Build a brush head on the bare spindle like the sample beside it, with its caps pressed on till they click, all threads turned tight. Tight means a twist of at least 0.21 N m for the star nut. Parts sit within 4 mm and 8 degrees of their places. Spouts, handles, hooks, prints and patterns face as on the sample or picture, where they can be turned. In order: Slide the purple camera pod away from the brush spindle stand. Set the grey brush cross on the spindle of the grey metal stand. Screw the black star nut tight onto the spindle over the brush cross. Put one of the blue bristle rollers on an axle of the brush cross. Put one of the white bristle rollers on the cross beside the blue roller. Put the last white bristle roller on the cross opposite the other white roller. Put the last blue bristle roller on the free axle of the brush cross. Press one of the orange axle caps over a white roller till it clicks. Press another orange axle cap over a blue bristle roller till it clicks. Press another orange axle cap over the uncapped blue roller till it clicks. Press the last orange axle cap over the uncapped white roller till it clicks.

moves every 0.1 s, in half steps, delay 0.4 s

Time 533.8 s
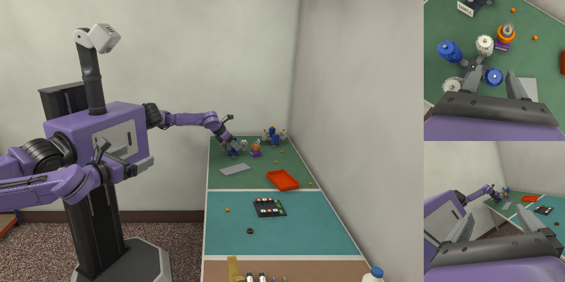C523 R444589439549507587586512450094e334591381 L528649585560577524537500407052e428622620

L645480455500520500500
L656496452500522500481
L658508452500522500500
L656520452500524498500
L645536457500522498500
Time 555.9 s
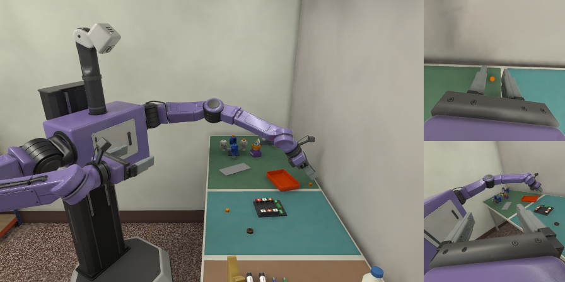C523 R444589439549507587586512450094e334591381 L608654515564576491485500401034e500591557

L500542500
L502548500
L500544502
L500534500
L500520500
hold
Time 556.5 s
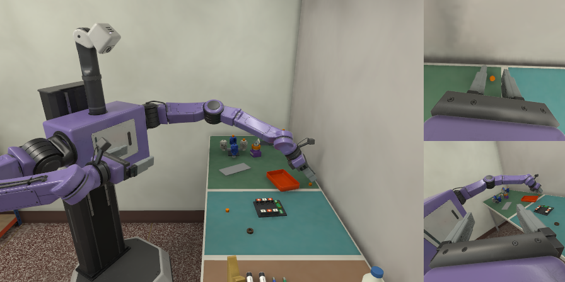C523 R444589439549507587586512450094e334591381 L608657515564576491485500401034e500593556

hold
hold
L500500500500500500466
hold
hold
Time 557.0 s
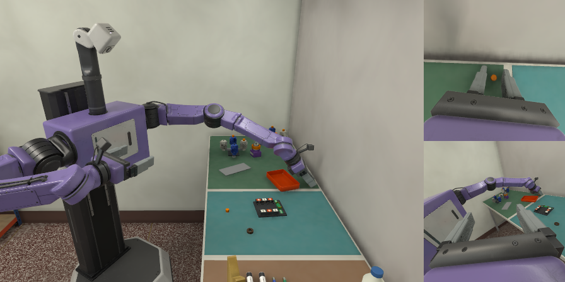C523 R444589439549507587586512450094e334591381 L608663515564576491485500401034e500596554

hold
hold
hold
L500482500
L496462502
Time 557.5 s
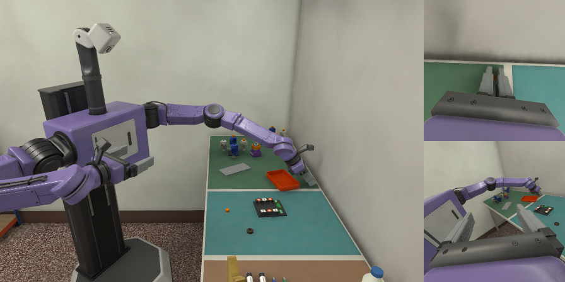C523 R444589439549507587586512450094e334591381 L608663515564576491485500401012e500597554

L483432514500496500500
L465412531500494500500
L439410558500488500500
L415420578500484502500e462426634
L396440594500480502500
L385456603500478502500
L379468605500476500500
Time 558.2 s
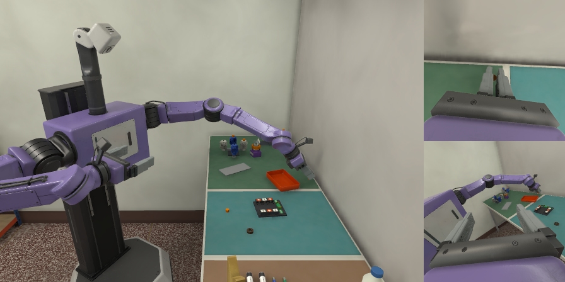C523 R444589438549507587586512450094e334591381 L605654517565576492487500401012e499591559

L375474607500476500500
L375478607500476502500
L375480607500476502500
L375482605498476502500
L375482605500476502500
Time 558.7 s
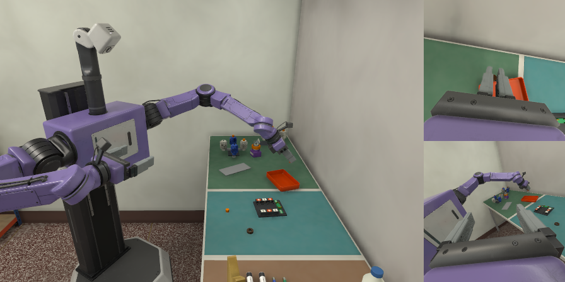C523 R444589439549507587586512451094e334591381 L586643535565576500499501400012e490580585

L375482605500476500500
L375482605500476500500e379646559
L375482609500474500500
L375484611500474502500
L379488611502474502500
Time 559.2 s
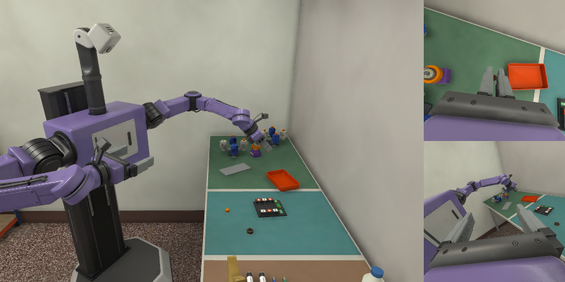C523 R444589439549507587586512451094e334591381 L566639553564576508513500401012e472593609

L387496604502476502500
L404508591502480502500
L422520573502484502500
L446526549502488502500
L468528529
